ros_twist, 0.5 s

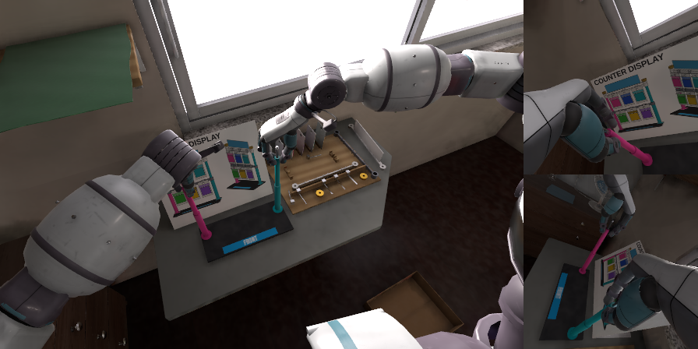R 652 151 293, 1 0 -100, 21 98 0, 6, tips 23 44 154, 30 71 155, 6 71 155. L 610 426 292, 0 -2 -100, -87 -49 1, 18, tips 22 -38 153, 30 -77 155, 6 -76 154. Base. Camera 132 279 865, 63 -9 -77, -21 -98 -5

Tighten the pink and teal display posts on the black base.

right_twist: {linear: {x: -0.003, y: 0.003, z: -0.001}, angular: {x: -0.03, y: 0.00, z: -1.04}}
right_gripper: {position: 0.000}
right_thumb: {thumb_x: 0.002, thumb_y: 0.011, thumb_z: -0.005}
right_index: {index_x: 0.000, index_y: -0.008, index_z: -0.004}
right_middle: {middle_x: 0.000, middle_y: -0.006, middle_z: -0.004}
left_twist: {linear: {x: 0.001, y: 0.000, z: 0.001}, angular: {x: 0.01, y: -0.01, z: 1.17}}
left_gripper: {position: 0.005}
left_thumb: {thumb_x: 0.000, thumb_y: -0.003, thumb_z: 0.000}
left_index: {index_x: 0.000, index_y: 0.014, index_z: 0.000}
left_middle: {middle_x: -0.001, middle_y: 0.008, middle_z: 0.000}
cmd_vel: {linear: {x: 0.000, y: 0.000}, angular: {z: 0.000}}
